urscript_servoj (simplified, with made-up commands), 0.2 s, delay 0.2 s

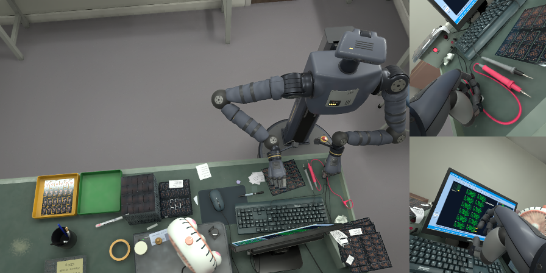R joints -20 72 -13 137 148 44 -73, 470 -280 948, 68 20 -71, 73 -15 66, 10, tips 18 29 106, 18 64 108, 6 44 74, -10 40 66, -21 39 59. L joints 25 21 -79 121 -6 -90 69, 338 -21 760, 1 -2 -100, -97 22 -1, 0, tips 17 -42 100, 22 -53 107, 7 -45 63, -10 -43 56, -22 -42 51. Torso joints 679. Base. Camera 954 -620 2531, -44 0 -90, 5 100 -3
right: servoj([-0.3529, 1.2578, -0.2312, 2.3962, 2.5792, 0.7765, -1.2687])
right: rq_move(230)
right: set_thumb([0.018, 0.029, 0.106])
right: set_index([0.018, 0.064, 0.108])
right: set_middle([0.006, 0.044, 0.074])
right: set_ring([-0.010, 0.040, 0.066])
right: set_little([-0.021, 0.039, 0.059])
left: servoj([0.4344, 0.3629, -1.3739, 2.1189, -0.1065, -1.5786, 1.1967])
left: rq_move(255)
left: set_thumb([0.017, -0.042, 0.100])
left: set_index([0.022, -0.053, 0.107])
left: set_middle([0.007, -0.045, 0.063])
left: set_ring([-0.010, -0.043, 0.056])
left: set_little([-0.022, -0.042, 0.051])
set_torso([0.679])
set_base([0.000, 0.000, 0.0000])

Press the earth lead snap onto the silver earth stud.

right: servoj([-0.3453, 1.2573, -0.2349, 2.3948, 2.5858, 0.7760, -1.2731])
right: rq_move(229)
right: set_thumb([0.017, 0.029, 0.106])
right: set_index([0.017, 0.064, 0.108])
right: set_ring([-0.010, 0.041, 0.066])
right: set_little([-0.022, 0.039, 0.059])
left: servoj([0.4385, 0.3689, -1.3967, 2.1025, -0.1046, -1.5711, 1.2109])
left: set_thumb([0.019, -0.045, 0.102])
left: set_index([0.021, -0.044, 0.103])
left: set_little([-0.021, -0.041, 0.052])
